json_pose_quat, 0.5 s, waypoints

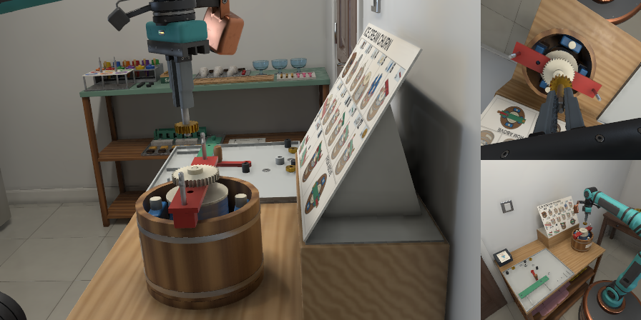R 537 90 1118, 0 1 -100, -84 54 1, 11. Camera 930 -628 1284, -37 87 -32, 93 37 -7
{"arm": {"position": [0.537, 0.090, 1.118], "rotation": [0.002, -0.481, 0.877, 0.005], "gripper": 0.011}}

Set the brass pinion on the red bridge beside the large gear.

{"arm": {"position": [0.562, 0.036, 1.062], "rotation": [0.001, -0.477, 0.879, 0.000], "gripper": 0.000}}
